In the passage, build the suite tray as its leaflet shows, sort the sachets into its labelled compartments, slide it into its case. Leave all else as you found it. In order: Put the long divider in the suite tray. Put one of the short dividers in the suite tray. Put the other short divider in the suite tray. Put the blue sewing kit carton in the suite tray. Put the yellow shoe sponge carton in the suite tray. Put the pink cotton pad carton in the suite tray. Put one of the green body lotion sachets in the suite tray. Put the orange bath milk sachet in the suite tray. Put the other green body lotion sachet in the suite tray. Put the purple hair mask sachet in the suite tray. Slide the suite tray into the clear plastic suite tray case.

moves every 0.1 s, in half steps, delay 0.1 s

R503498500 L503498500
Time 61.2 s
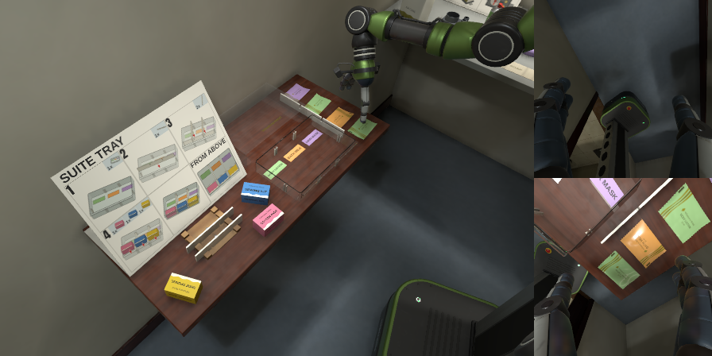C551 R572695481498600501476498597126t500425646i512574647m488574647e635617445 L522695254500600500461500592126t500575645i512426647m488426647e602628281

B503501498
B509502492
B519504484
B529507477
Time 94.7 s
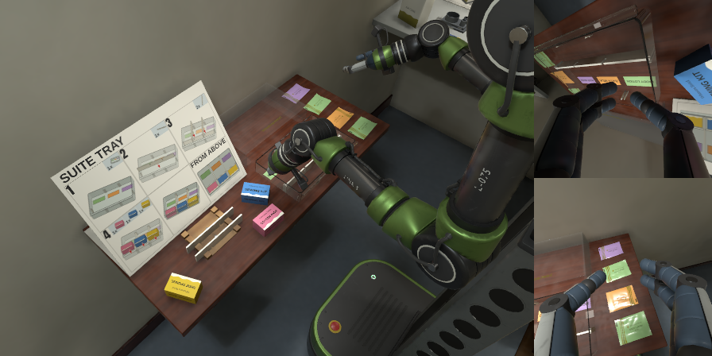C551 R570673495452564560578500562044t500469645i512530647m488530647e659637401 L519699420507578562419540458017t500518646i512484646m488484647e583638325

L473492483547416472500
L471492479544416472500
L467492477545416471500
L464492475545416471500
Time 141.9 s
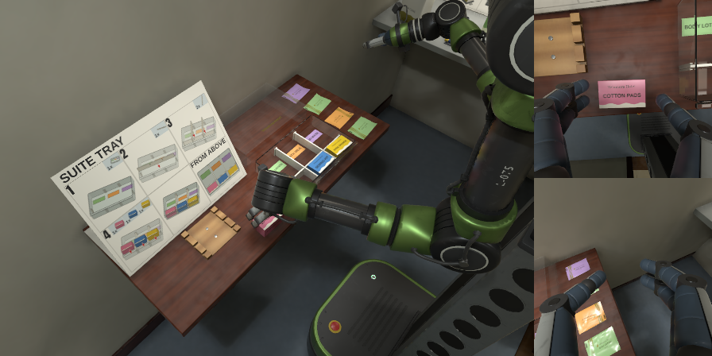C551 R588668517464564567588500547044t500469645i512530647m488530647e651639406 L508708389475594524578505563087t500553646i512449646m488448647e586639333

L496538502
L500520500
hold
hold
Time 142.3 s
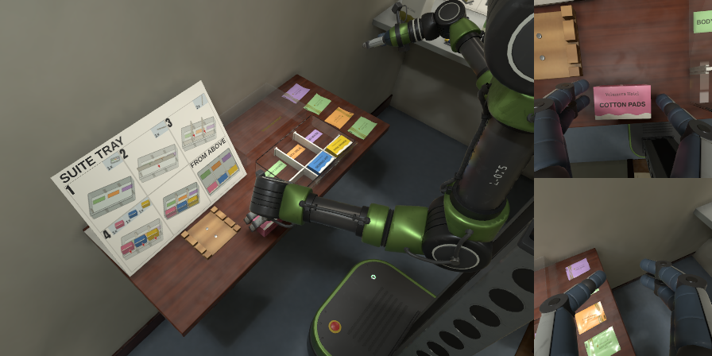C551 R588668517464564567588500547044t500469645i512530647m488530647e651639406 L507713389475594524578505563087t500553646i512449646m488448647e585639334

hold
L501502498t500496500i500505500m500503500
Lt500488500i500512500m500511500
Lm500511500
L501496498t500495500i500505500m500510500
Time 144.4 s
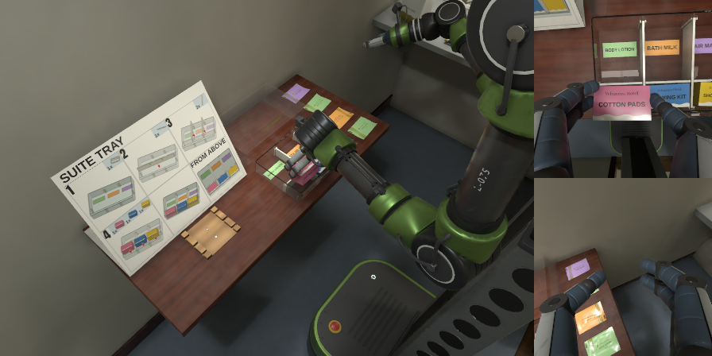C551 R588668517464564567588500547044t500469645i512530647m488530647e651639406 L531699421474594522575505566064t500541645i512462647m488457647e581639326

hold
L501504498504498508500
L504508498507496515500
L504518498507496515500
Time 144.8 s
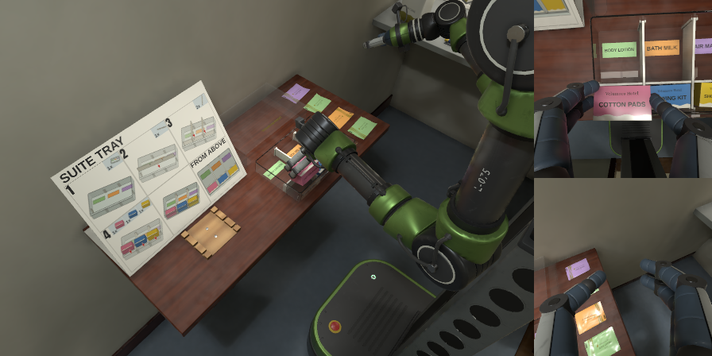C551 R588668517464564567588500547044t500469645i512530647m488530647e651639406 L530700421471593524574506566064t500541645i512462647m488458647e582638325

L505526496t500491499m500511499
L504524491502498504500t500492499m500510499
L505520486i500503499m500509499
L504522488t500493499
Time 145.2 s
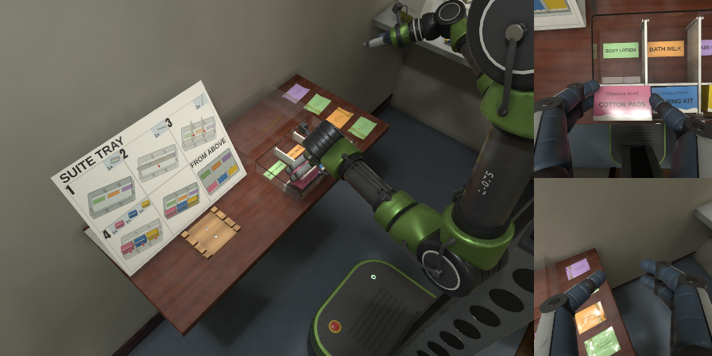C551 R588668517464564567588500547044t500469645i512530647m488530647e651639406 L531703420467591525573508568063t500540645i512462647m488458647e583638323

L502528490t500494500i500502500m500508500
L502524494m500508499
Lm500511499
Lt500491499i500504499m500513498
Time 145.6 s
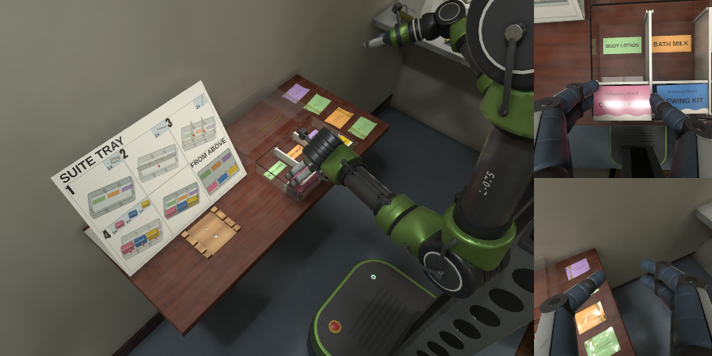C551 R588668517464564567588500547044t500469645i512530647m488530647e651639406 L531707419467591525573508568065t500541645i512462647m488457647e583638323

Lt500489498i500506499m500514498
Lt500488498
Lm500515498
R501502496t500499501i500501500m500501500 Lt500490499i500505500m500511499
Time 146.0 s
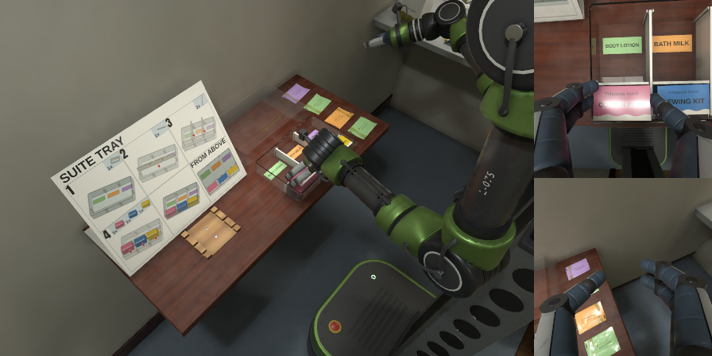C551 R588668517464564567588500547044t500469645i512530647m488530647e651639406 L531707419467591525573508568065t500541645i512461646m488457647e583638323

R499516487494494498500t500499501 L501502498t500497500i500502500m500504500
R500536476491484496500t500499500 Lt500501500i500499500m500499500
R512568462492470494500 Lt500502500i500498500m500498500
R527596448498456496500 L502498497t500503500i500496500m500497500
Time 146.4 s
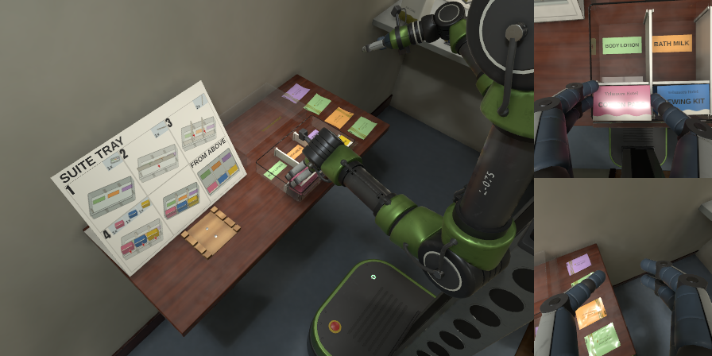C551 R588673515460567563585500553045t500468646i512531647m488531647e650639406 L531707419467591525573508568068t500543645i512461646m488456647e583638323

R528616432500446497500 L502480497500500500500t500504500i500495500m500496500
R519626418496442495500 L498454496t500508500i500490500m500493500
R494626411487448481500 L481430489t500506500i500492500m500495500
R474620408478460465500 L460414477t500503500i500495500m500499500
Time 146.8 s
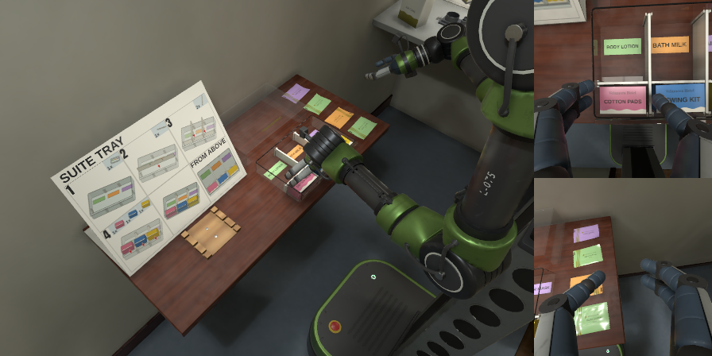C551 R591692503447570548566499575046t500468645i512531647m488531647e649639406 L531702419467591525573508568081t500550645i512453646m488450647e583638322

R474604408481472460500 L428406460
R485586409490480466500 L401400443
R503560419498486479500 L379400432500498503500
R511540435504488491500 L369404423504494505500
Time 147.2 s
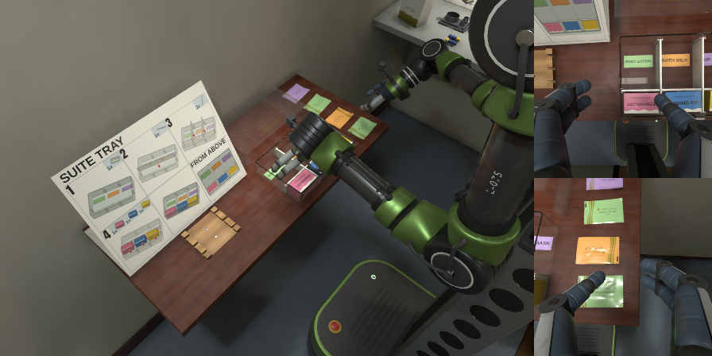C551 R588707489455582536555493584046t500468645i512531647m488531647e652638405 L517687412467591525573508568082t500550645i512451646m488451647e585638326

R513520458 L364410419511484512500
L360416417518476520500
L359424416525466527500
L357432415530458533500
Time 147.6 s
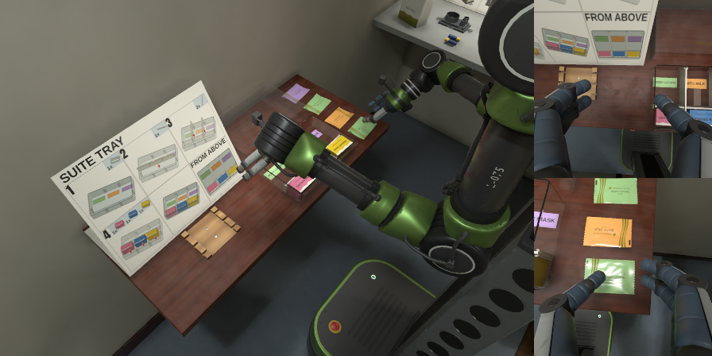C551 R589710484455582536552491585046t500468645i512531647m488531647e653638402 L496674400458586529565507575082t500550645i512451646m488451647e584639333

L365446418532454537500
L376462426534454539500
L406486442529460532500
L435504457522468525500
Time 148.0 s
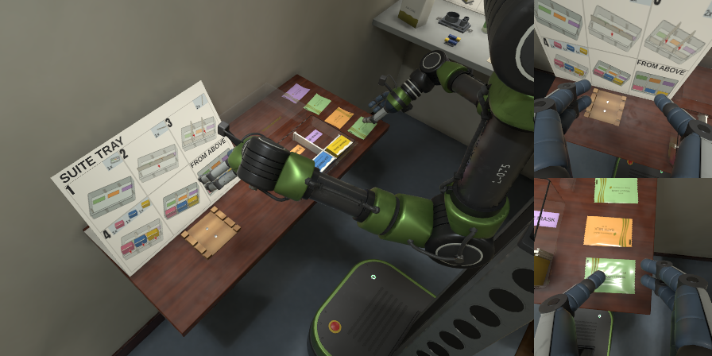C551 R589710484455582536552491585046t500468645i512531647m488531647e653638402 L475667389436571531545502589082t500550645i512451646m488451647e586639336

L464510475513480516500
hold
L495504494
hold
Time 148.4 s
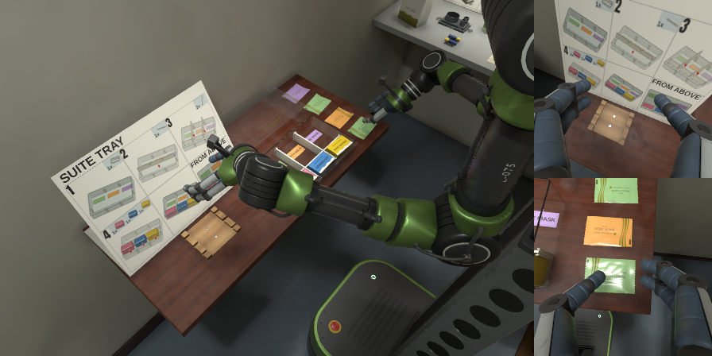C551 R589710484455582536552491585046t500468645i512531647m488531647e653638402 L471668385429565529538500593082t500550645i512451646m488451647e588639336

hold
hold
R495518504500498500500
R491534509
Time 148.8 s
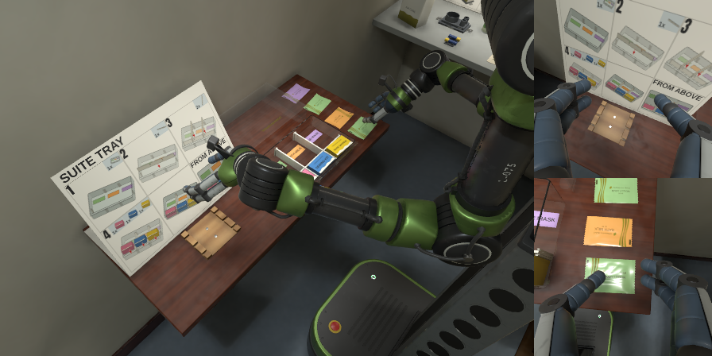C551 R589710484455582536552491585046t500468645i512531647m488531647e653638402 L470668385429564529537500593082t500550645i512451646m488451647e588639336

R491548509
R494548505
R499536502
hold
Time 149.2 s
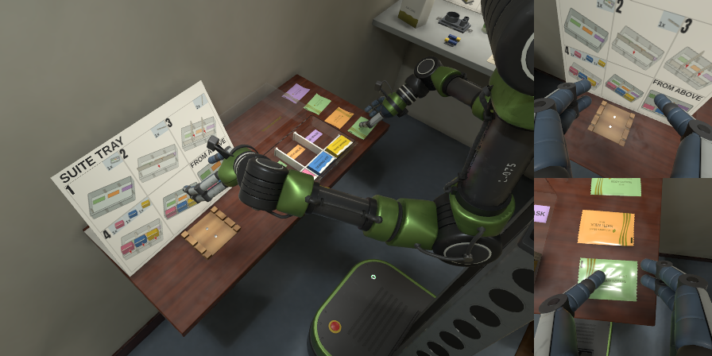C551 R587717485455582535551491586046t500468645i512531647m488531647e652639406 L470668385429564529537500593082t500550645i512451646m488451647e588639336

hold
hold
hold
hold
Rt500505500i500494500m500495500
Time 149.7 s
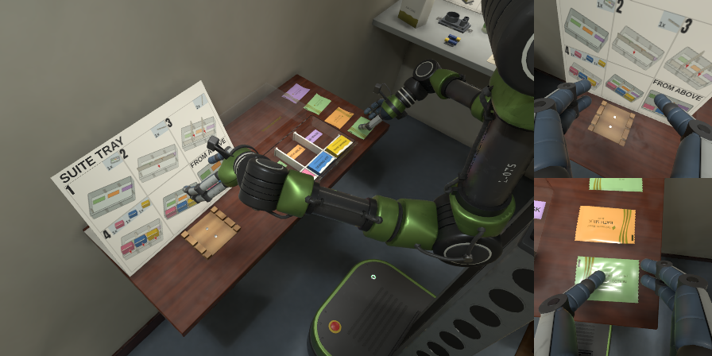C551 R588718485455582536551491586046t500468645i512531647m488531647e652639406 L470668385429564529537500593082t500550645i512451646m488451647e588639336

R500504500501498498500
R501504498501496498500t500505500
R501504498501494498500t500505500i500494500m500495500
R501504498501494498500t500505500i500494500m500495500
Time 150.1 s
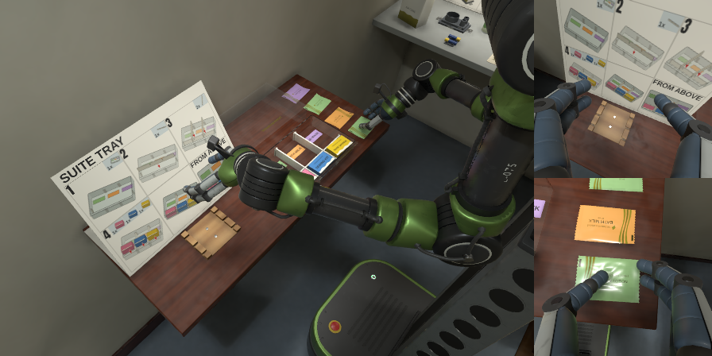C551 R588718485455582536549490586037t500473645i512525647m488529647e652639406 L471668385429564529537500593082t500550645i512451646m488451647e588639336

R501504498502494497500t500505500i500494500m500495500
R500504497502494497500t500505500i500494500m500494500
R500504497502492497500t500505500i500494500
R501504498505490496500t500505500i500494500m500494500
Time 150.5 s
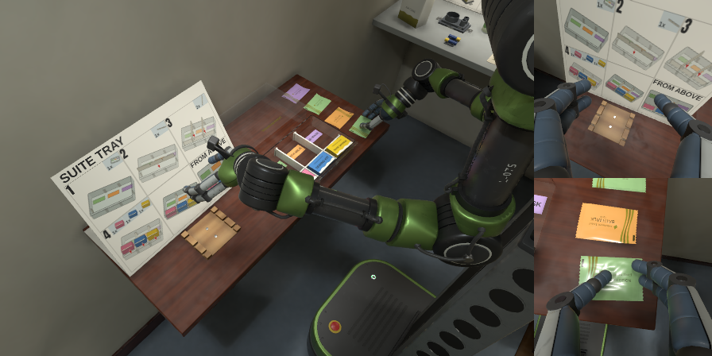C551 R588718485455582535546488588028t500478646i512518647m488527647e652639407 L470668385429564529537500593082t500550645i512451646m488451647e588639336

R500504500505490496500t500505500i500494500m500494500
R502504501506488495500t500505500i500494500m500494500
R500504500509484491500t500505500i500494499m500493499
R500504500512476489500t500505500i500494499m500493499
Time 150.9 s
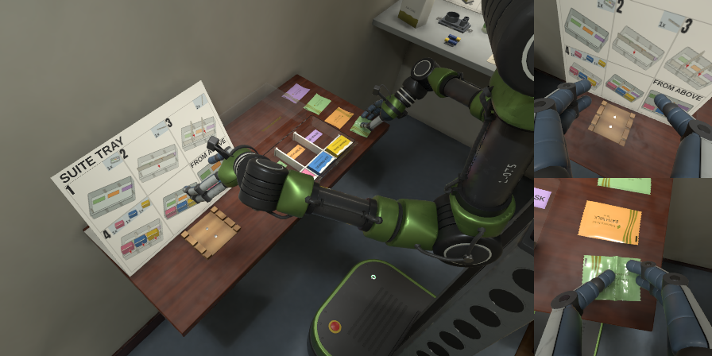C551 R587718485454582535540484590017t500482645i512511647m488522647e652639407 L470668385429564529537500593082t500550645i512451646m488451647e588639336

R501504498518470485500t500505500i500494499m500493499
R503504500520464485500t500505500i500495500m500494500
R501504498521464483500t500504500i500496500m500494500
R501504498516472487500t500504501i500496501m500495500
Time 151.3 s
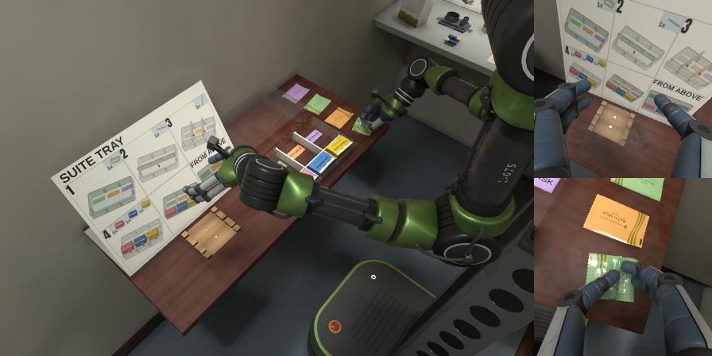C551 R587718485454582535523473593005t500489645i512505647m488516647e652639408 L470668385429564529537500593082t500550645i512451646m488451647e588639336

Rt500504501i500495500m500494500
R503504500t500504501m500494500
Rt500505500m500493499
Rt500506500m500492499
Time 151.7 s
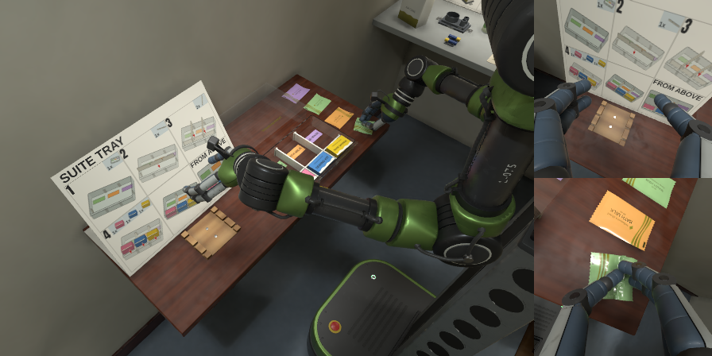C551 R587718484455582536515468593000t500492646i512503647m488514648e652639409 L471668385429564529537500593082t500550645i512451646m488451647e588639336

R503502500t500506499m500496498
R501484498t500507497i500493497m500492497
R501462498t500518490i500484492m500483492
R500432500t500527482i500477486m500476488
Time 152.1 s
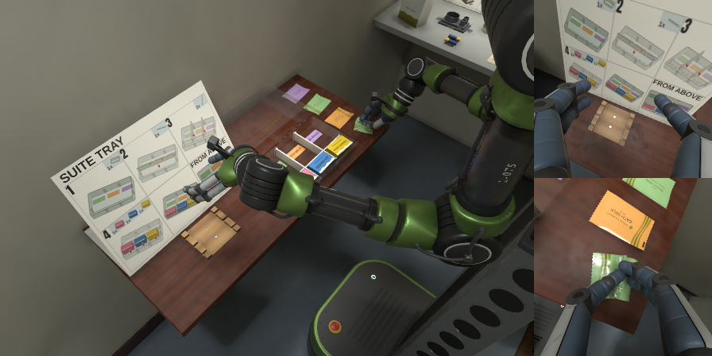C551 R587716484455582536515468593000t500495646i512502647m488510647e652639408 L470668385429564529537500593082t500550645i512451646m488451647e588639336

R501410498t500524484i500479488m500479490
R491408491499498502500t500524484m500479490
R478416482500498503500t500525483i500480488m500477489
R454432465501496506500t500522485i500480488m500474486
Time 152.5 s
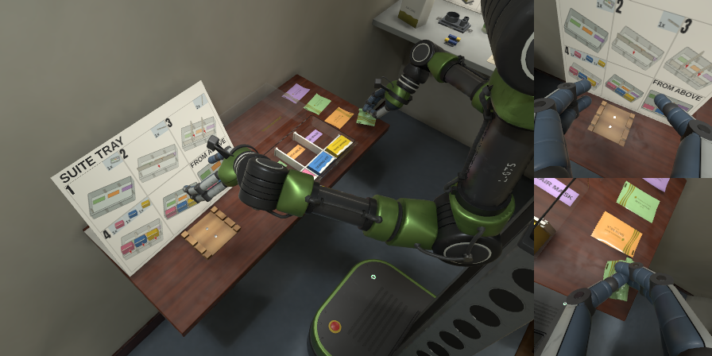C551 R586703484454582535515468594000t500506638i512496644m488513649e654638405 L470668385429564529537500593082t500550645i512451646m488451647e588639336

R431444452500494507500t500515491m500472485
R421456445499494509500t500509496i500485491
R423466446499494509500t500507498
R438476456500496507500
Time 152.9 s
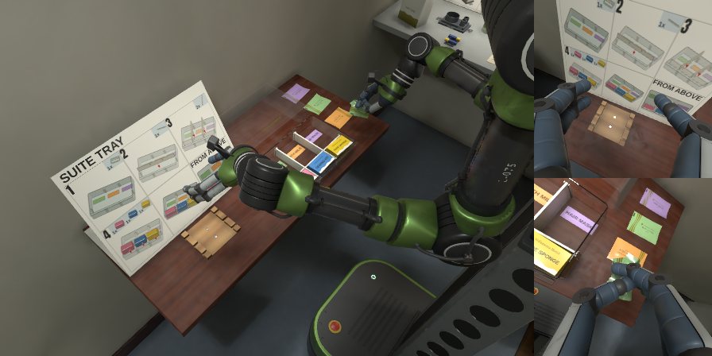C551 R575695476451580534514469594000t500512634i512494643m488514650e657638406 L470668385429564529537500593082t500550645i512451646m488451647e588639336

R457484467501496506500
R475490480
hold
hold
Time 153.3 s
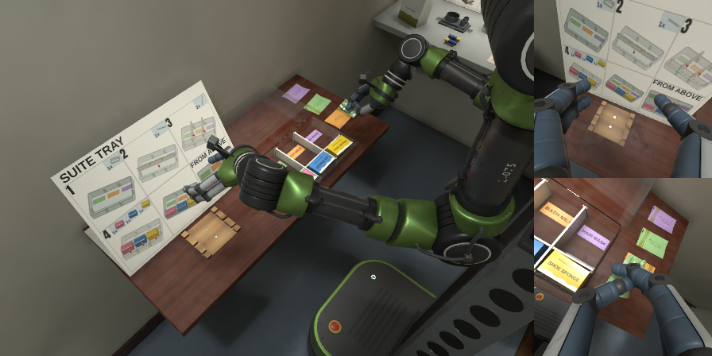C551 R569693472449579534513468594000t500512634i512494643m488514650e659638407 L470668385429564529537500593082t500550645i512451646m488451647e588639336

hold
hold
hold
hold
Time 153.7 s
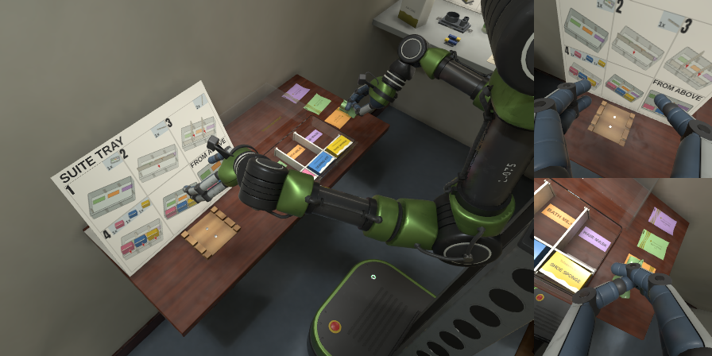C551 R569693472448579533513468594000t500512635i512494643m488513650e659638407 L470668385429564529537500593082t500550645i512451646m488451647e588639336

hold
R486496488499500502500
R467492477500498503500
R438486456501496506500
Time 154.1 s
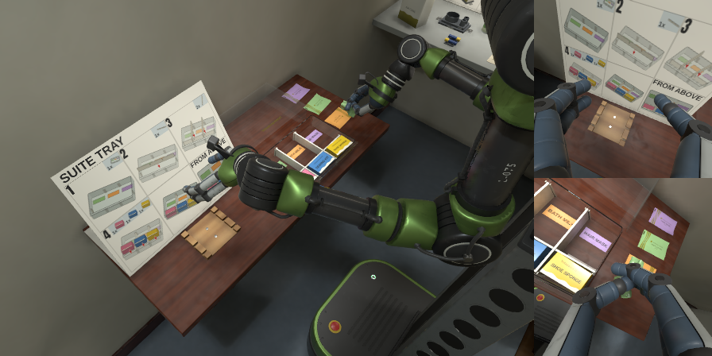C551 R567693471448579533513469594000t500512635i512494643m488513650e659638408 L470668385429564529537500593082t500550645i512451646m488451647e588639336

R413480439500494507500
R387478421500492510500
R371478409499492512500
R361480402501492513500
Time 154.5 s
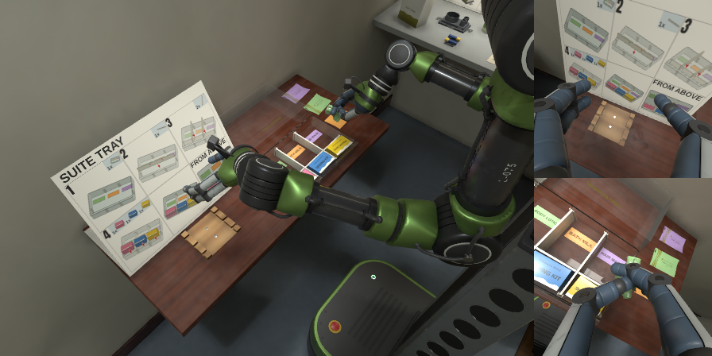C551 R551690461444576532511469594000t500512635i512494643m488515650e658639414 L470668385429564529537500593082t500550645i512451646m488451647e588639336

R357484397501490513500t500508496
R355488396500490514500
R357494397500490514500t500507497
R368502405498490513500
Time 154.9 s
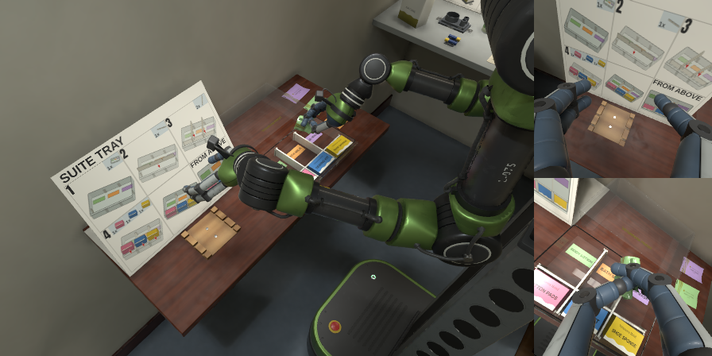C551 R529688445438572530509469595000t500512634i512494643m488515650e648640421 L470668385429564529537500593082t500550645i512451646m488451647e588639336

R385514417499492512500
R413534436499492509500 L503498500
R439554455500494507500
R467576474t500508495
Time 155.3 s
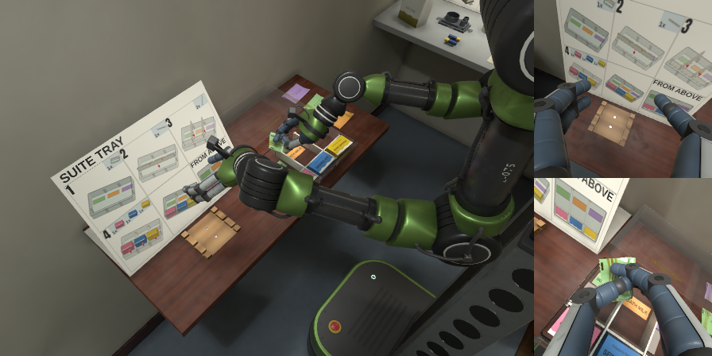C551 R512692434433569527507469595000t500510637i512492642m488514650e636639423 L470668385429564529537500593082t500550645i512451646m488451647e588639336

R489590488t500511493i500488493
R511586495
R527574500
R536558501
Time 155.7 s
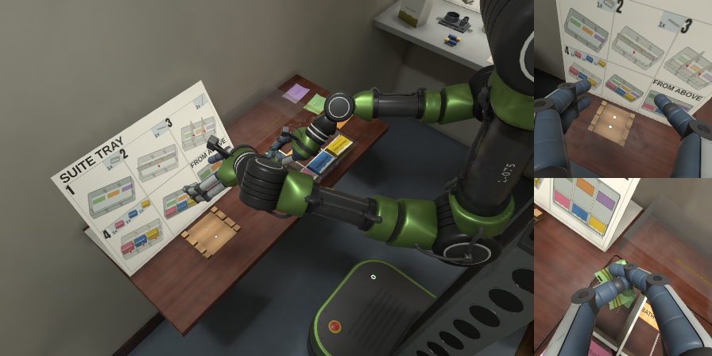C551 R512706432432568527506469595000t500509637i512491642m488514649e633639423 L470668385429564529537500593082t500550645i512451646m488451647e588639336

R540546501
R532530500
hold
hold
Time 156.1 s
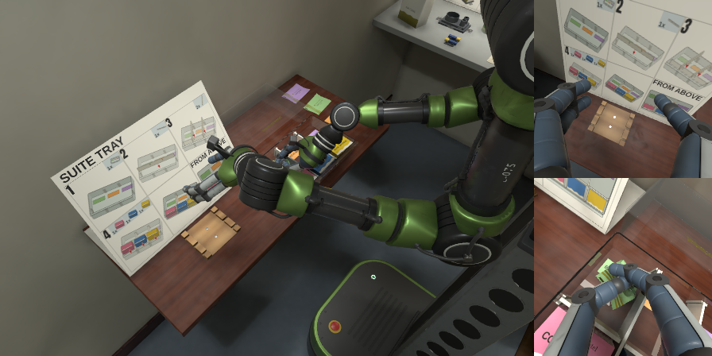C551 R516711433432568527506469595000t500509637i512491642m488514649e636639423 L471668385429564529537500593082t500550645i512451646m488451647e588639336

hold
hold
Rt500510494
hold
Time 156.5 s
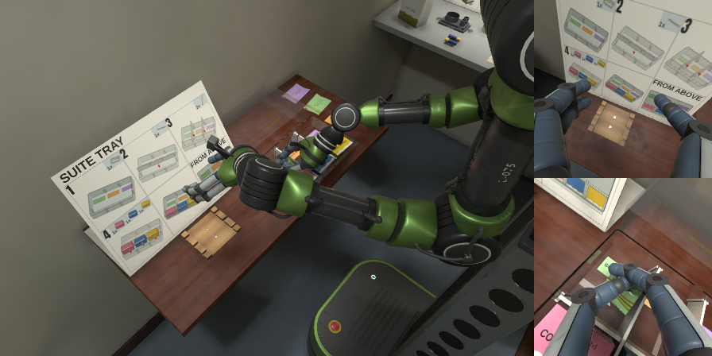C551 R517712433432568527506469595000t500510636i512491642m488517650e636639423 L470668385429564529537500593082t500550645i512451646m488451647e588639336

Rm500468483
hold
hold
hold
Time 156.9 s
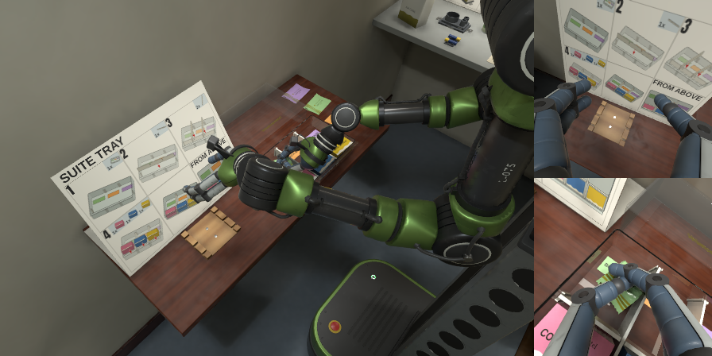C551 R517712433432568527506469595000t500510636i512491642m488517650e636639423 L470668385429564529537500593082t500550645i512451646m488451647e588639336

hold
hold
hold
hold
